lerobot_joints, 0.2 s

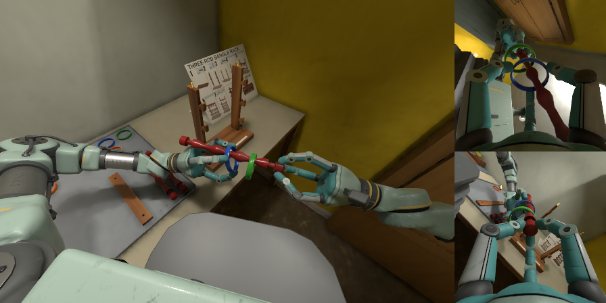R joints 71 68 -93 139 26 15 110, 342 -60 248, 16 99 4, 95 -16 26, 20, tips 0 -18 146, 15 9 146, -16 9 146. L joints 69 58 -104 119 18 56 -86, 362 67 226, -1 -93 36, 99 5 16, 63, tips 0 38 146, 34 -20 146, -35 -20 147. Torso joints 299. Base. Head 12 48. Camera 102 16 552, 65 14 -75, 21 -98 0
{"right_j1.pos": 70.7, "right_j2.pos": 68.5, "right_j3.pos": -92.8, "right_j4.pos": 139.4, "right_j5.pos": 26.0, "right_j6.pos": 15.4, "right_j7.pos": 110.0, "right_grip.pos": 14, "right_thumb_x.pos": 0.0, "right_thumb_y.pos": -17.8, "right_thumb_z.pos": 145.7, "right_index_x.pos": 15.3, "right_index_y.pos": 9.2, "right_index_z.pos": 145.9, "right_middle_x.pos": -15.5, "right_middle_y.pos": 9.1, "right_middle_z.pos": 146.0, "left_j1.pos": 68.5, "left_j2.pos": 58.3, "left_j3.pos": -103.9, "left_j4.pos": 119.2, "left_j5.pos": 18.4, "left_j6.pos": 55.9, "left_j7.pos": -85.5, "left_grip.pos": 44, "left_thumb_x.pos": 0.0, "left_thumb_y.pos": 38.3, "left_thumb_z.pos": 146.3, "left_index_x.pos": 34.1, "left_index_y.pos": -20.2, "left_index_z.pos": 146.3, "left_middle_x.pos": -35.0, "left_middle_y.pos": -19.9, "left_middle_z.pos": 146.5, "t1.pos": 299.0, "forward.pos": 0.0, "left.pos": 0.0, "turn_left.pos": 0.0, "pan.pos": 12.0, "tilt.pos": 48.0}

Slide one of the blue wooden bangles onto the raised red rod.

{"right_j1.pos": 70.5, "right_j2.pos": 68.5, "right_j3.pos": -92.6, "right_j4.pos": 139.3, "right_j5.pos": 26.0, "right_j6.pos": 15.6, "right_j7.pos": 109.8, "right_grip.pos": 3, "right_thumb_x.pos": 0.0, "right_thumb_y.pos": -2.3, "right_thumb_z.pos": 137.8, "right_index_x.pos": -6.7, "right_index_y.pos": -1.7, "right_index_z.pos": 131.9, "right_middle_x.pos": 4.5, "right_middle_y.pos": -3.0, "right_middle_z.pos": 134.0, "left_j1.pos": 68.1, "left_j2.pos": 58.2, "left_j3.pos": -103.9, "left_j4.pos": 118.8, "left_j5.pos": 18.1, "left_j6.pos": 56.5, "left_j7.pos": -85.6, "left_grip.pos": 34, "left_thumb_x.pos": 0.0, "left_thumb_y.pos": 29.5, "left_thumb_z.pos": 144.1, "left_index_x.pos": 23.7, "left_index_y.pos": -14.4, "left_index_z.pos": 144.1, "left_middle_x.pos": -23.5, "left_middle_y.pos": -13.5, "left_middle_z.pos": 143.8, "t1.pos": 299.0, "forward.pos": 0.0, "left.pos": -0.2, "turn_left.pos": 0.0, "pan.pos": 11.9, "tilt.pos": 48.0}
